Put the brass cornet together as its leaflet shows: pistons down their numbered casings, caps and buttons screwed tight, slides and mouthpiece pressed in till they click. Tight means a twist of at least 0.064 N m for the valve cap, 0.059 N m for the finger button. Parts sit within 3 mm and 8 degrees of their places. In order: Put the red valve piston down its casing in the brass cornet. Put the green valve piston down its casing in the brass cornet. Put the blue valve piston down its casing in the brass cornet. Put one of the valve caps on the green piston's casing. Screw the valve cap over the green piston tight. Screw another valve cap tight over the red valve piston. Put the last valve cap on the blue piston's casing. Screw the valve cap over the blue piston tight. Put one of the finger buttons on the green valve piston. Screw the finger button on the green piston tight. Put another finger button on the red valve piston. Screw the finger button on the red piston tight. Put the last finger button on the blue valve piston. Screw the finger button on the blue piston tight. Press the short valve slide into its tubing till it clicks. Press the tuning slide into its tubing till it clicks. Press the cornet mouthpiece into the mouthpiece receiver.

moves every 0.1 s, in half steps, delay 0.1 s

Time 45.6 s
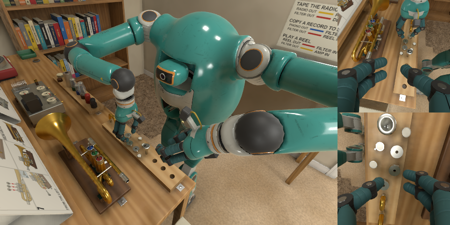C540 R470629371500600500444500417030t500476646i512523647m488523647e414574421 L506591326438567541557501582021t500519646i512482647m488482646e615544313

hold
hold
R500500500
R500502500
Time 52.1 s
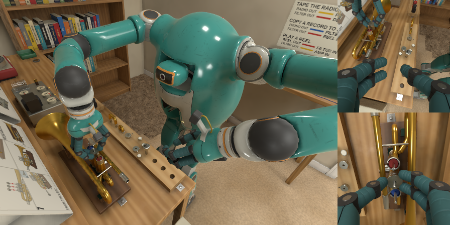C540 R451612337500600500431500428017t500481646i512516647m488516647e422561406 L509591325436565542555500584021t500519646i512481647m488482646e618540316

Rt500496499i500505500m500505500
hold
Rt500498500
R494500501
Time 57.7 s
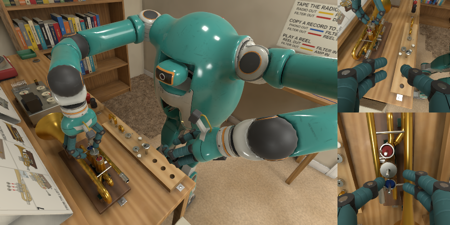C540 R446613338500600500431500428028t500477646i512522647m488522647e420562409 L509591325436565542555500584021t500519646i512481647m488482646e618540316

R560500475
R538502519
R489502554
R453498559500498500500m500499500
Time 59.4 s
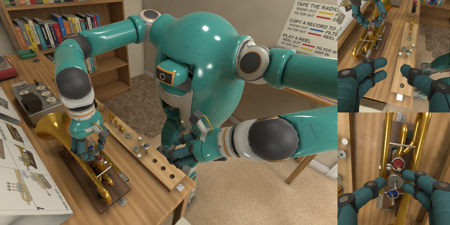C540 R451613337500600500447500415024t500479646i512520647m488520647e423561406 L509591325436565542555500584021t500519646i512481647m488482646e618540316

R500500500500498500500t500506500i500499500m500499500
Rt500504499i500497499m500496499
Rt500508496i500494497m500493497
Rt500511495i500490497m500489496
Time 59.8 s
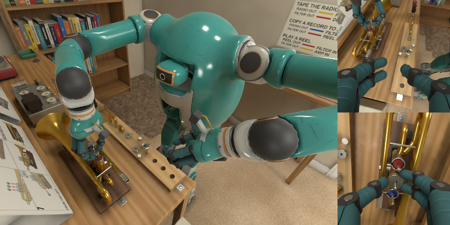C540 R451613337500600500448500414016t500484646i512517646m488517647e423561406 L509591325436565542555500584021t500519646i512481647m488482646e618540316

Rt500511495i500491497m500490496
R500500500500510500500t500511495i500491497m500490497
R500500500500526500500m500491497
R500500500500538500500
R500500500500540500500
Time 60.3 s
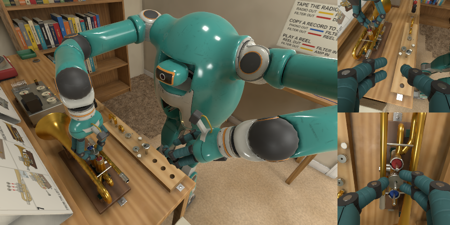C540 R451613337500600500438500422015t500484645i512516646m488516647e423561406 L509591325436565542555500584021t500519646i512481647m488482646e618540316

R500500500500540500500
R500500500500538500500
R500500500500528500500
R500500500500514500500
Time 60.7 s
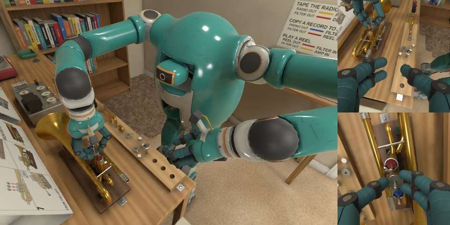C540 R452613337500600500419500442016t500484645i512516646m488516647e423562406 L509591325436565542555500584021t500519646i512481647m488482646e618540316

hold
hold
R500498500t500508497i500494498m500494498
R500494500t500502499i500498499m500498499
R500482500t500499500i500501500m500501500
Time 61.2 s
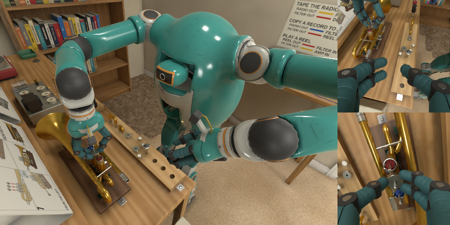C540 R452613337500600500417500444016t500483645i512517646m488516647e423563406 L509591325436565542555500584021t500519646i512481647m488482646e618540316

R500468502t500498500i500502500m500502500
R502452508t500497500i500503500m500504500
R505450519500496500500t500494500i500505500m500506500
R511466551500486500500e471478532
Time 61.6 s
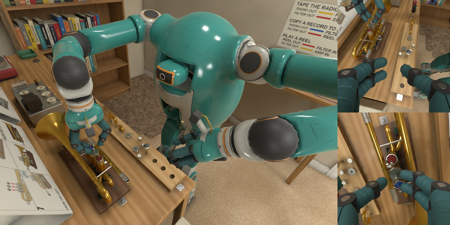C540 R452605338500600500417500444021t500481645i512519646m488519647e423560406 L509591325436565542555500584021t500519646i512481647m488482646e618540316

R514490581500478500500i500503500e454474555
R516502597500474500500e452482564
R519508600500474500500t500499500
R524522595501474498500
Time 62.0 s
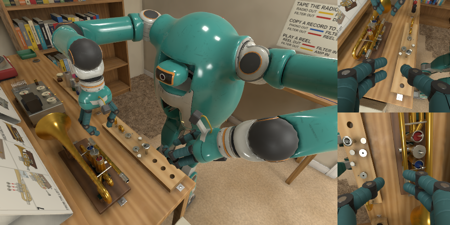C540 R455603356499600499427499431029t500476645i512522646m488523647e414555416 L509591325436565542555500584021t500519646i512481647m488482646e618540316

R526536588501476498500
R530554577502484500500
R533568564
R533574547
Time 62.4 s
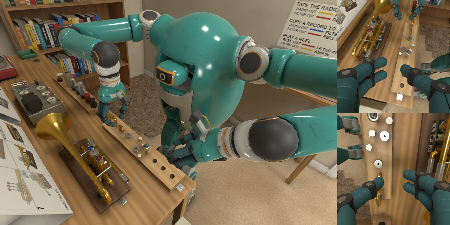C540 R461612374500600499438499422030t500476645i512522646m488523647e409560427 L509591325436565542555500584021t500519646i512481647m488482646e618540316

R530572536
R523560525
R517544518
R509524510
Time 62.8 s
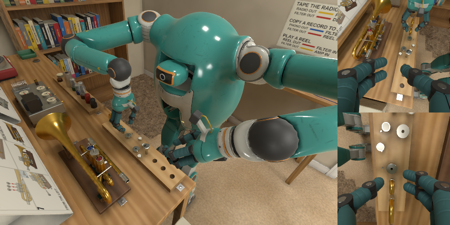C540 R466626381500600500437500422030t500476645i512522646m488523647e409569429 L509591325436565542555500584021t500519646i512481647m488482646e618540316

hold
hold
hold
R500520500
R500538500
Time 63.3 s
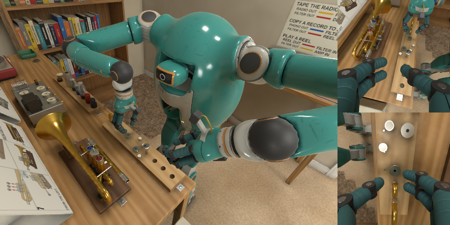C540 R467628382500600500437500422030t500476645i512522646m488523647e409571430 L509591325436565542555500584021t500519646i512481647m488482646e618540316

R500546500500498500500
R500542498
R500534500
R498524500
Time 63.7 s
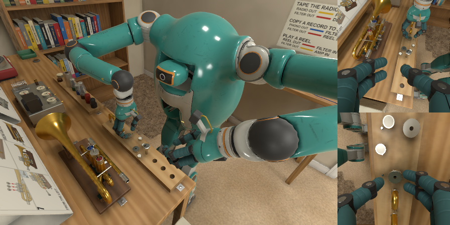C540 R467638382500600500438500422030t500476645i512522646m488523647e410577431 L509591325436565542555500584021t500519646i512481647m488482646e618540316

R498512500
hold
R500502500
hold
Rt500503500i500496500m500496500
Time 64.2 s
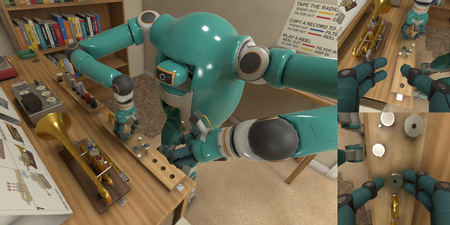C540 R467640382500600500438500422029t500476645i512522646m488523647e410578431 L509591325436565542555500584021t500519646i512481647m488482646e618540316

Rt500504500i500495500m500495500
hold
Rt500504500i500495500m500495500
Rt500504500i500495500m500495500
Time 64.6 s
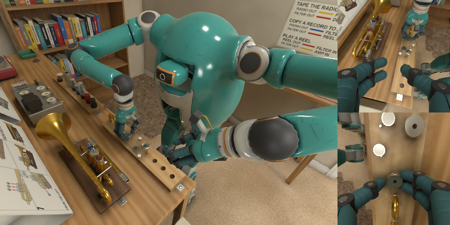C540 R467639382500600500438500422021t500479645i512518646m488518647e410578431 L509591325436565542555500584021t500519646i512481647m488482646e618540316

Ri500495500m500495500
Rt500499500i500495500m500495500
Ri500495500m500499500
Rt500503499i500498499m500498499
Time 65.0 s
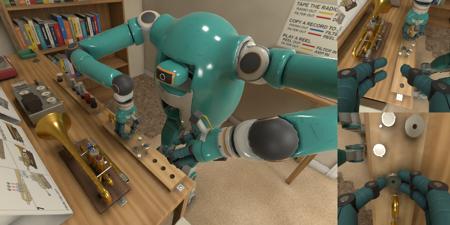C540 R467639382500600500438500422017t500480645i512514647m488514647e410578431 L509591325436565542555500584021t500519646i512481647m488482646e618540316

Rt500508498i500497498m500496498
Rt500511497i500495498m500494498
Rt500511497i500495498m500494498
R498500499t500510497
